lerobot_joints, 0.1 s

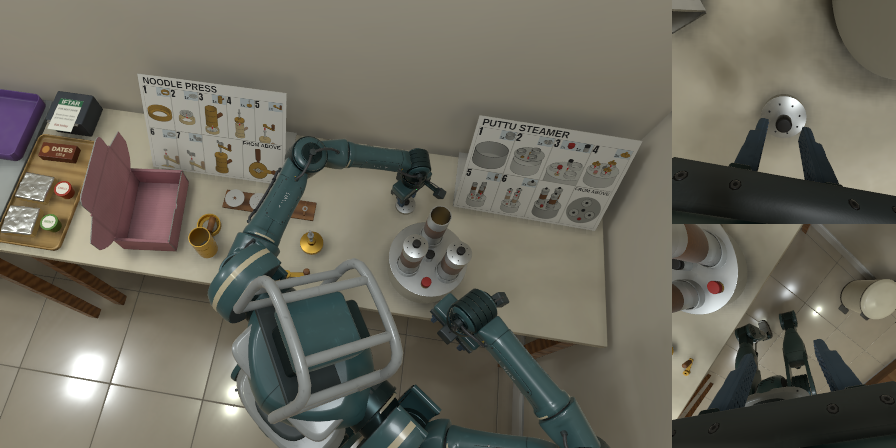R joints 128 51 -94 131 -55 93 -94, 281 -162 301, -1 1 -100, -9 -100 -1, 67. L joints 94 23 -117 68 -76 69 126, 565 168 52, -1 0 -100, -100 8 1, 36. Torso joints 397. Base. Camera -25 -127 1395, 27 27 -93, 70 -71 0
{"right_j1.pos": 127.6, "right_j2.pos": 50.7, "right_j3.pos": -94.1, "right_j4.pos": 131.3, "right_j5.pos": -55.0, "right_j6.pos": 92.7, "right_j7.pos": -94.2, "right_grip.pos": 61, "left_j1.pos": 94.1, "left_j2.pos": 23.4, "left_j3.pos": -116.5, "left_j4.pos": 67.6, "left_j5.pos": -76.0, "left_j6.pos": 69.3, "left_j7.pos": 126.1, "left_grip.pos": 33, "t1.pos": 397.4, "forward.pos": 0.0, "left.pos": 0.0, "turn_left.pos": 0.0}

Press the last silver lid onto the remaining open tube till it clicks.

{"right_j1.pos": 127.6, "right_j2.pos": 50.7, "right_j3.pos": -94.1, "right_j4.pos": 131.3, "right_j5.pos": -55.0, "right_j6.pos": 92.7, "right_j7.pos": -94.2, "right_grip.pos": 61, "left_j1.pos": 92.4, "left_j2.pos": 22.9, "left_j3.pos": -116.9, "left_j4.pos": 66.7, "left_j5.pos": -76.8, "left_j6.pos": 67.8, "left_j7.pos": 126.0, "left_grip.pos": 33, "t1.pos": 397.5, "forward.pos": -0.2, "left.pos": 0.1, "turn_left.pos": 0.0}
